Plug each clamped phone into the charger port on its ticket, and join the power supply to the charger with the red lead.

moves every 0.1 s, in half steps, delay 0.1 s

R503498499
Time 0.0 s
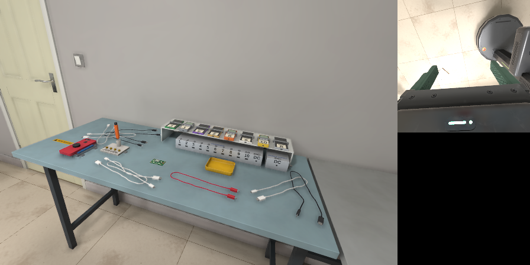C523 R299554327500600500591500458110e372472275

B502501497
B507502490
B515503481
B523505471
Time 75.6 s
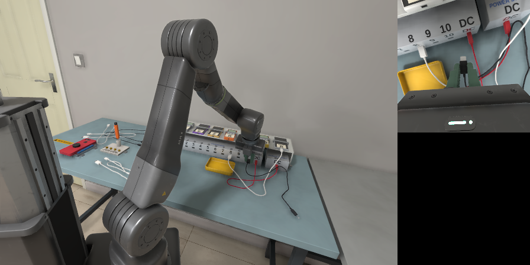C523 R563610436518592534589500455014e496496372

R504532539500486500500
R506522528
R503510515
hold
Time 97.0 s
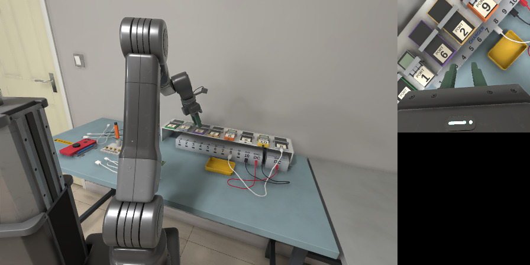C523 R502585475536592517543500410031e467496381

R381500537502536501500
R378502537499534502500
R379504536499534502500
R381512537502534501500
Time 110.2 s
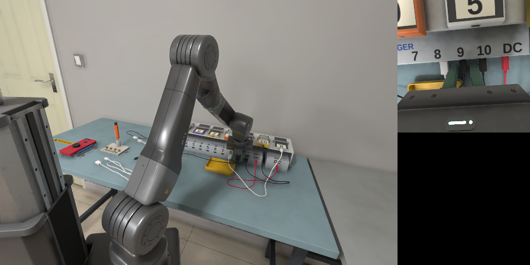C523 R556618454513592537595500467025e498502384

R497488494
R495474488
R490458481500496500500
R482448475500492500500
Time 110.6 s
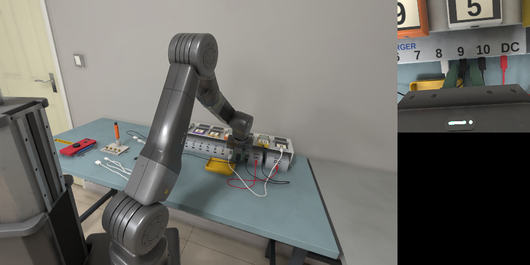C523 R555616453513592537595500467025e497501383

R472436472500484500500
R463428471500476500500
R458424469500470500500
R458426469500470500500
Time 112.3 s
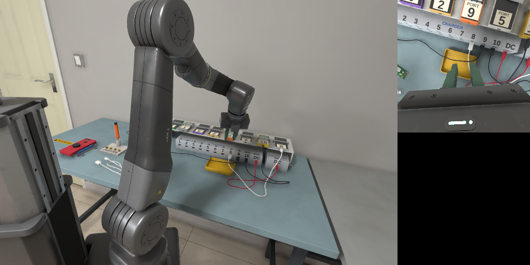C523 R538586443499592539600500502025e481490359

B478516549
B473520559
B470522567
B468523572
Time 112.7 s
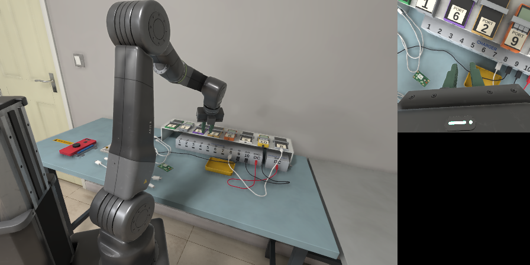C523 R510586460493592539599500517025e468490368

B468523574
B469522571
B471520565
B475518557
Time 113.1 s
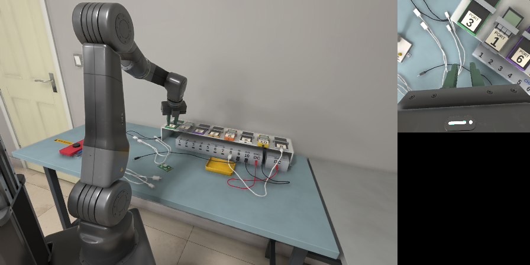C523 R466586477485592536593500538025e446490378

R501498498 B480515546
B486511533
B492506518
hold
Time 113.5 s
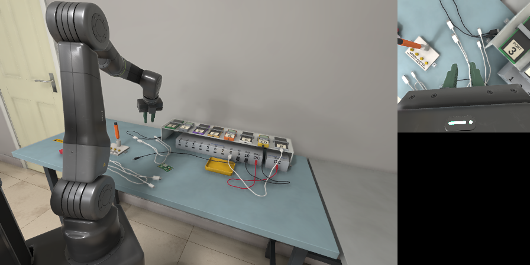C523 R440586482481592534587500549025e430490381

hold
hold
hold
hold
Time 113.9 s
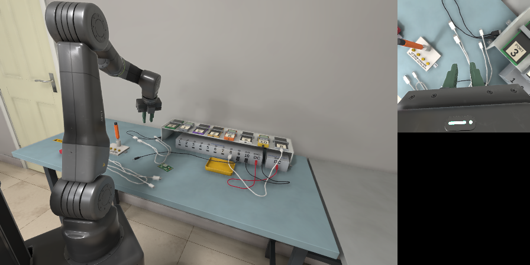C523 R440586482481592534587500549025e429490381

hold
hold
R500498500498498499497
R498500504498496499500
R493512510495490497500
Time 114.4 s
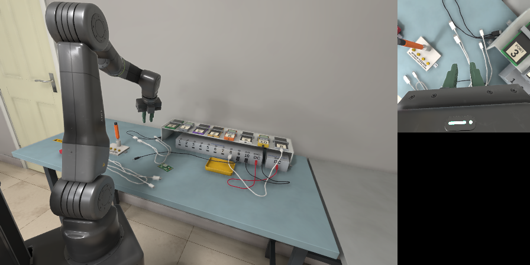C523 R439586482481592533586500550025e429490382

R490528515490482493500
R485544524485474490500
R481556531484470487500
R479566536482464483500
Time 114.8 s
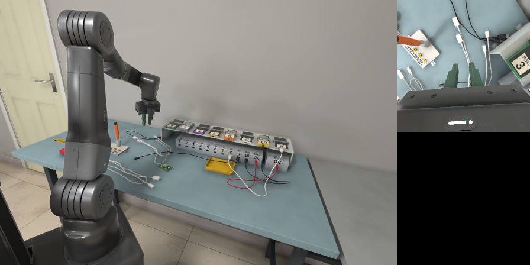C523 R437593487482596523578500563022e428492391

R478568538483462482500
R480566533486468484500
R486560522490476488500
R494548511497488494500
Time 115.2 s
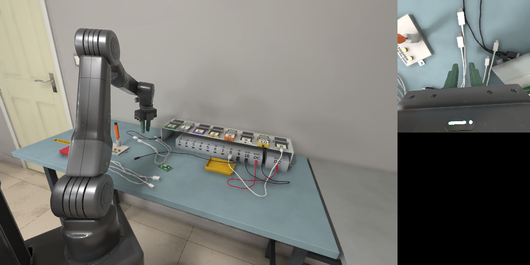C523 R432607494490599507560500580022e425501409

R499536502499496497500
R499520497
hold
hold
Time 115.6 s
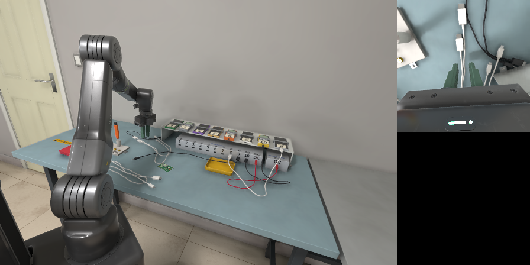C523 R432614495492600505557500582022e424505416

hold
R502506496497500496500
R501518494495502493500
R501532494494502490500
R501538494492502489500
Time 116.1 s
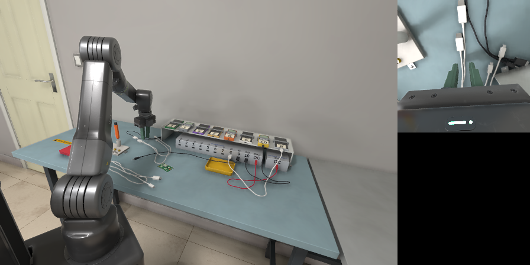C523 R432617495495600503558500582022e423505417

R501534494495502493500
R500528496
R502514496
R501504498
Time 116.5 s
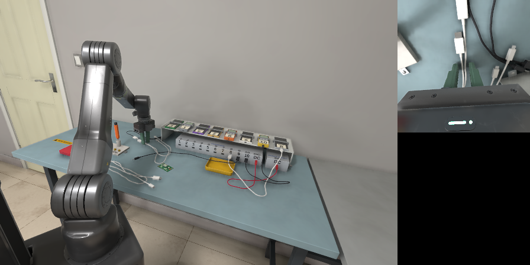C523 R432624494500600500558500581022e422509421

hold
R499498497500500500478
hold
hold
hold
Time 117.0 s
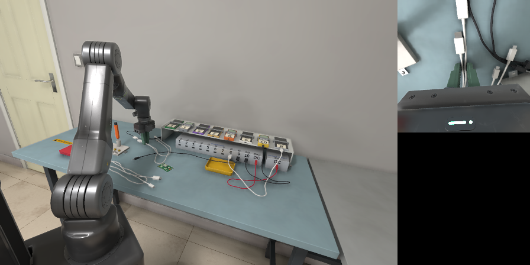C523 R432624494500600500558500581005e422509421

hold
hold
hold
hold
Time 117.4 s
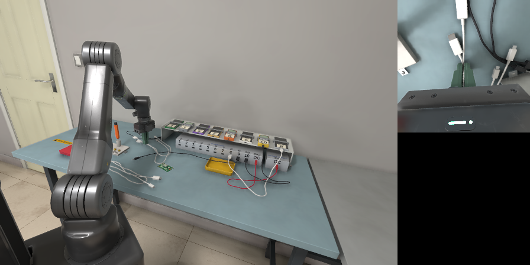C523 R432624494500600500558500581003e422509421

hold
hold
R492492502
R485484508502498501500
R476476512
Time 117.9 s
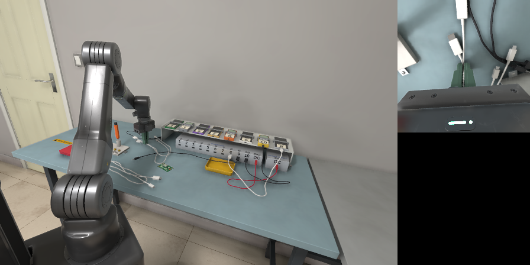C523 R432624494500600500558500581003e421509421

R470472514503498504500
R466470518502496505500
R463470519502496505500
R455474521503496504500
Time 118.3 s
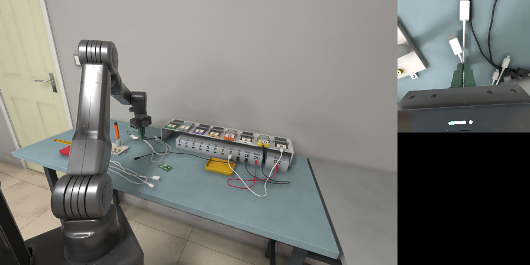C523 R425618498498600502557500582003e419508420

R451480524503496504500
R446488526503496504500
R445494527
R443498526501498503500
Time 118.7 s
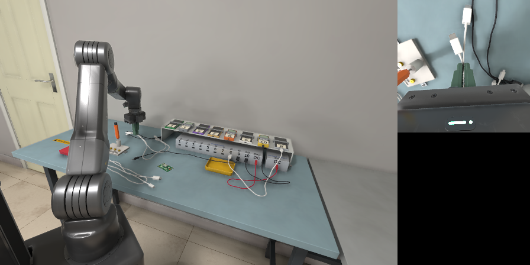C523 R415614503495600503554500584003e415509421

R443498526501496503500
R441498526503496504500
R440498527504496502500
R440498527502496501500
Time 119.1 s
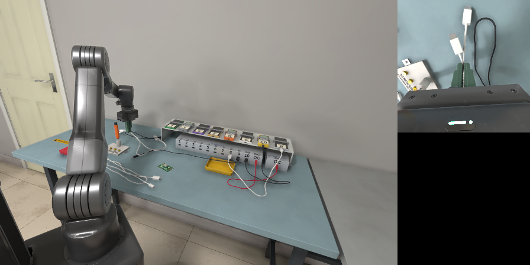C523 R403614509494600504552500585003e410513425

R443500526501496503500
R443498526
R443498526501498503500
R447498524501496503500
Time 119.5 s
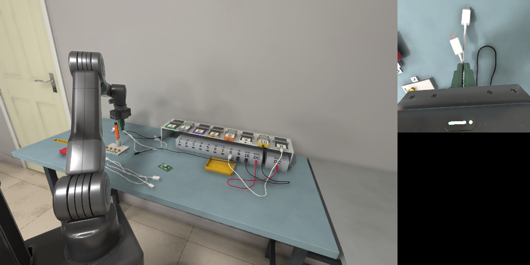C523 R390614516493600504550500586003e404518428

R455498521
R465498515501498503500
R476498512502498501500
R488498505
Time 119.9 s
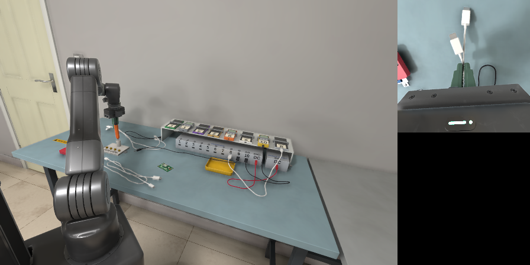C523 R380614520491600504549500587003e399523432

hold
hold
hold
hold
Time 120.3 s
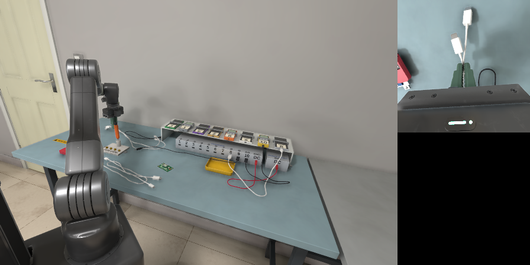C523 R378614521491600505548500588003e398524432

hold
hold
R500490500501502503500
R497478501503502504500
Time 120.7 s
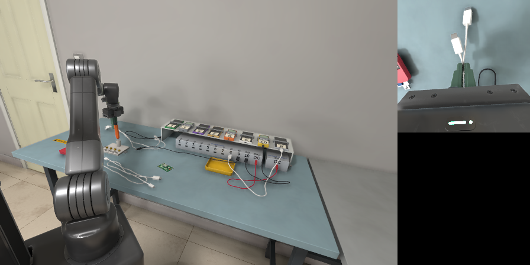C523 R378614521491600505548500588003e398524432

R496464503505504507500
R494456503505504507500
R493444505506506510500
R492434507507506513500
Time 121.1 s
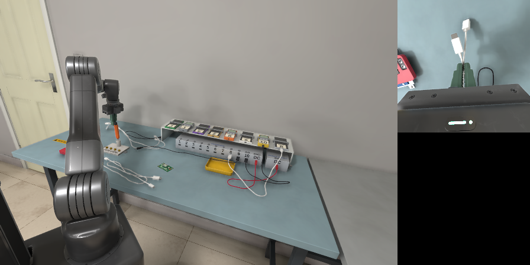C523 R377608522487599507550500586003e400521430

R492428507509508514500
R492424507510510515500
R489422508510508515500
R489420508510508515500
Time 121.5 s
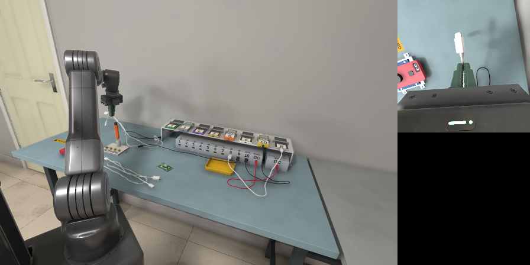C523 R375593524479597514556500583003e402516426

R489422508510508515500
R489420508510508515500
R489420508511508513500
R489422508511510513500
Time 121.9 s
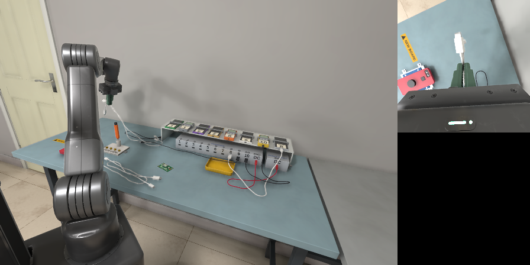C523 R373576526470593523561500580003e405511421

R490422506510510515500
R490422506510508515500
R489420508513508514500
R491422509513508514500
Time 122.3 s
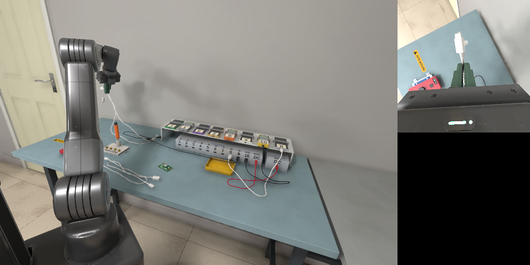C523 R371560528463587532566500575003e407507416

R492426507512508511500
R492430507511508510500
R491440504511506510500
R494450503509504509500
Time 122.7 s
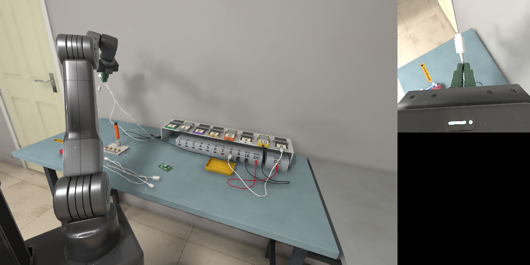C523 R368544530458581542571500571003e407505413

R496462503506504506500
R496472503504504505500
R497486501
R501494498502500501500
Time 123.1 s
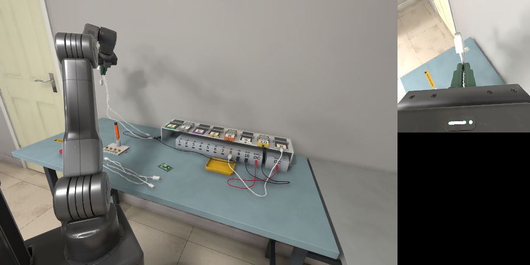C523 R367536531456577547573500568003e408504412

hold
hold
hold
hold
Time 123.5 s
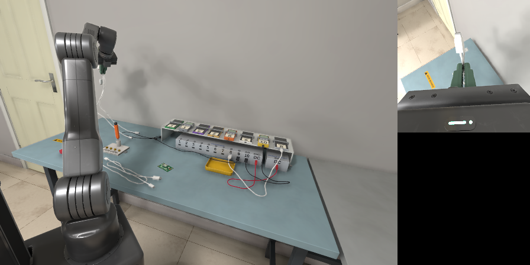C523 R367535531456576547573500568003e408504412

hold
hold
hold
hold
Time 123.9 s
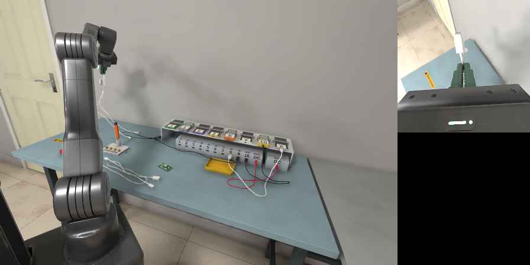C523 R367535531456576547573500568003e408504412

hold
hold
hold
hold
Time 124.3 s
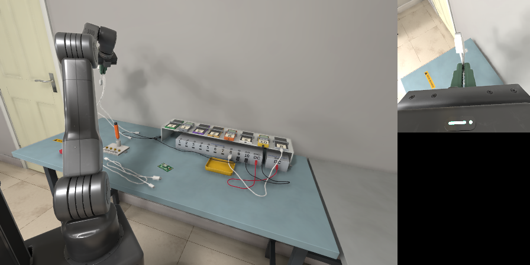C523 R367535531456576547573500568003e408504412

hold
hold
hold
hold
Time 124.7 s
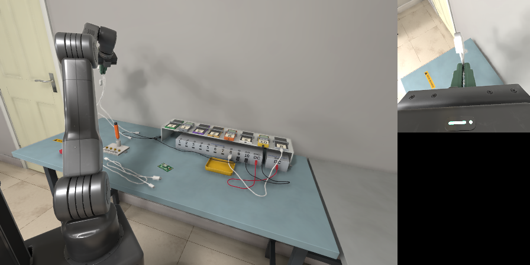C523 R367535531456576547573500568003e408504412

hold
hold
hold
hold
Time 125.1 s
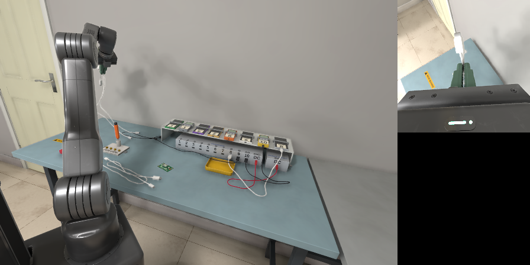C523 R367535531456576547573500568003e408504412

hold
hold
hold
hold
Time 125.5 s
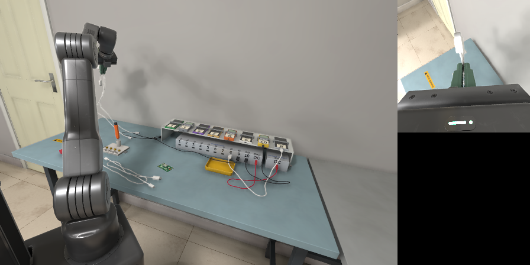C523 R367535531456576547573500568003e408504412

hold
hold
hold
hold
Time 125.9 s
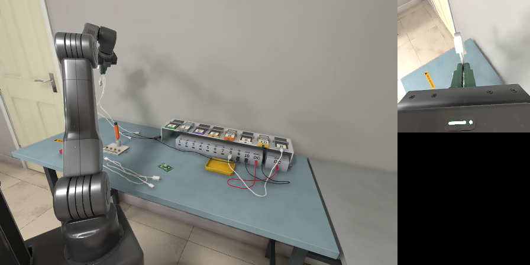C523 R367535531456576547573500568003e408504412

hold
hold
hold
hold
hold
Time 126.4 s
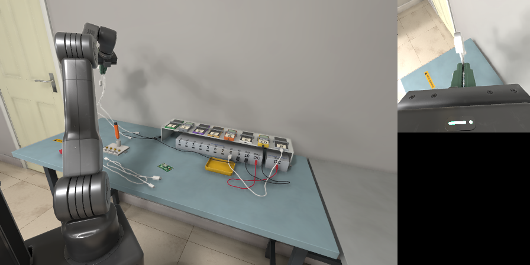C523 R367535531456576547573500568003e408504412

hold
hold
hold
hold
hold
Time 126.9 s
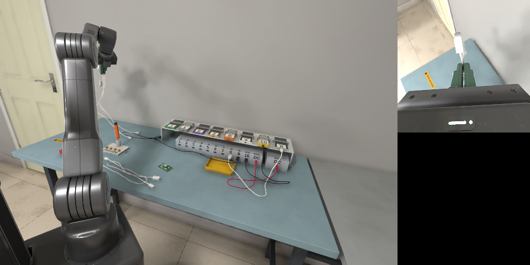C523 R367535531456576547573500568003e408504412

hold
hold
hold
hold
hold
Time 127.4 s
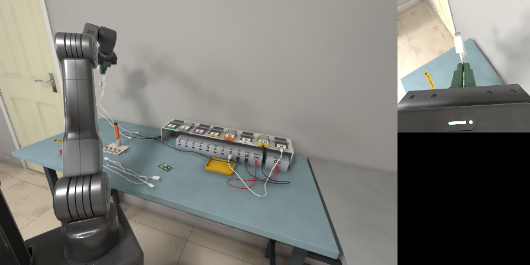C523 R367535531456576547573500568003e408504412

R494504494500496500500
R487512491499490497500
R479524489496482495500
R473530486494478494500
